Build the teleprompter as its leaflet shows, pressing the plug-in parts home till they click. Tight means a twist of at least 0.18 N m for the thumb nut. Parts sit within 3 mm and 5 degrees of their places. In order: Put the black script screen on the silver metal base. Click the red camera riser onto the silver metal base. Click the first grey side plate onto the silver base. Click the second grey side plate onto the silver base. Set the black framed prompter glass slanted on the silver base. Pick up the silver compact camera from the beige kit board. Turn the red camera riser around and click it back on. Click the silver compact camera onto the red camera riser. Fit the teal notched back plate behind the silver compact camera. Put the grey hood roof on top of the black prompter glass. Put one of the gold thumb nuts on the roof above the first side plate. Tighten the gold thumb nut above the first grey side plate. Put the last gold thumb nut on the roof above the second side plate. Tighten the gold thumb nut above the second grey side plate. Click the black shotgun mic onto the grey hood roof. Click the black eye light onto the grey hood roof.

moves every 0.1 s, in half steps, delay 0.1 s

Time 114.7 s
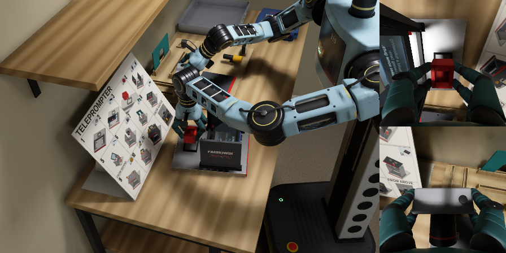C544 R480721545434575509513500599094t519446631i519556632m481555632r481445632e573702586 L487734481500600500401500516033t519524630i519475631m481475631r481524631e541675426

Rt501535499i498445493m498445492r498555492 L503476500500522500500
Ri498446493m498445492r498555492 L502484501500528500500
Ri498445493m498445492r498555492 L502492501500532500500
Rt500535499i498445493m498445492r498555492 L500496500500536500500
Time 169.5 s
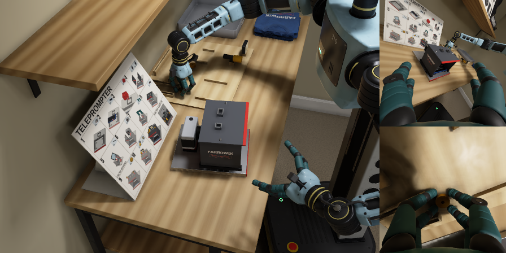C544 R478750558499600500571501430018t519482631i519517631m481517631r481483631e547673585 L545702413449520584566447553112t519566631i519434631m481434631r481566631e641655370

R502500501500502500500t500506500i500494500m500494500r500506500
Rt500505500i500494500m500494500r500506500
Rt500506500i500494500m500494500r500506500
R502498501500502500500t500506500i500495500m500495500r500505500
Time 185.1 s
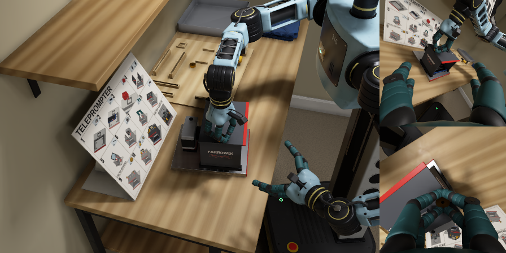C544 R511714455500600500432500427000t519495630i519504629m481508630r481495630e536663528 L545702413449520584566447553112t519566631i519434631m481434631r481566631e641655370

R500498503498626499500e501506498
R500498503500626500500
R502498501499628502500
R502498501499628502500
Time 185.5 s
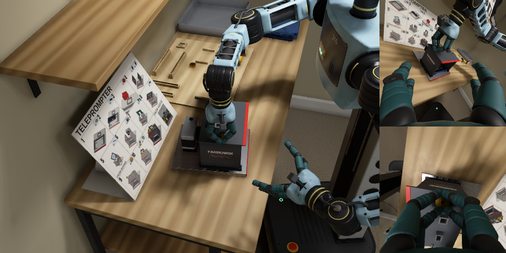C544 R511714455500600500400500496000t519494630i519504629m481508630r481494630e537664528 L545702413449520584566447553112t519566631i519434631m481434631r481566631e641655370

R502498501499628502500
R500498503500626500500e502506497
R502498501500626500500
R502498501500626500500
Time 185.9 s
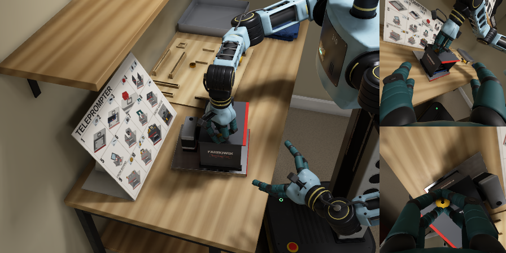C544 R511714455500600500433500575000t519495630i519504629m481508630r481494630e537667527 L545702413449520584566447553112t519566631i519434631m481434631r481566631e641655370

R502498501500620500500
R502498501500584500500
R503498502500544500500
hold
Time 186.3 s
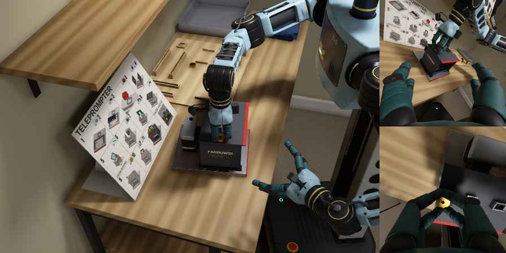C544 R511714455500600500492500600000t519495630i519504629m481508630r481495630e538669527 L545702413449520584566447553112t519566631i519434631m481434631r481566631e641655370

hold
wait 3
Rt500501499i500498499m500496498r500503498
R502498501500498500500t500497501i500503501m500501500r500498500
R502498501500496500500t500492501i500509502m500505501r500492501
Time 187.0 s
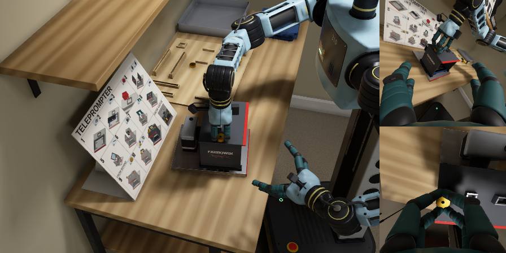C544 R511714455500600500503500600000t519495630i519504629m481508630r481495630e538669527 L545702413449520584566447553112t519566631i519434631m481434631r481566631e641655370

R502498501499488502500t500491501i500511502m500507501r500491501
R502498504499452502500t500492501i500511501m500507501r500491501
R502498504500414500500t500496500m500504500e497488500
R502498504500386500500t500499500i500502500r500498500
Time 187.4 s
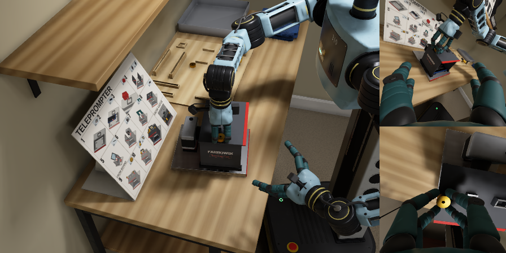C544 R511714455500600500493500600011t519486631i519513631m481514631r481487631e538669527 L545702413449520584566447553112t519566631i519434631m481434631r481566631e641655370

R502500501500376500500
R502500501500374500500i500499500e497482500
R502498501500372500500
R502498504500372500500
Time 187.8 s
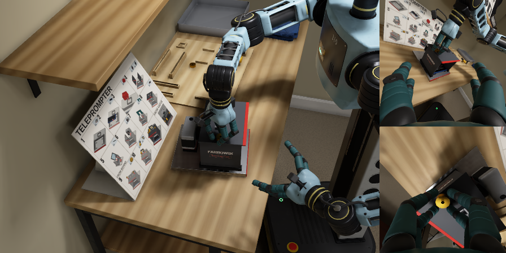C544 R511714455500600500429500570014t519485631i519516631m481515631r481485631e537666527 L545702413449520584566447553112t519566631i519434631m481434631r481566631e641655370

R502498504500372500500
R502498504500374500500
R502498501498374499500
R502498501498374499500e498488499
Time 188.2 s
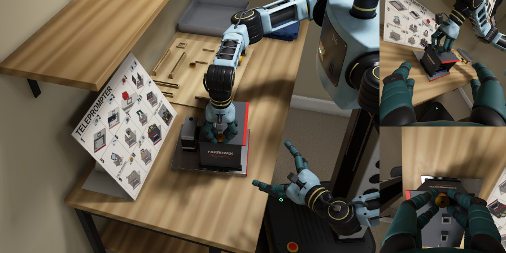C544 R511714455500600500400500509014t519485631i519515631m481515631r481485631e537664528 L545702413449520584566447553112t519566631i519434631m481434631r481566631e641655370

R502500501500372500500
R502500504500372500500
R503498502500372500500
R500498503500374500500
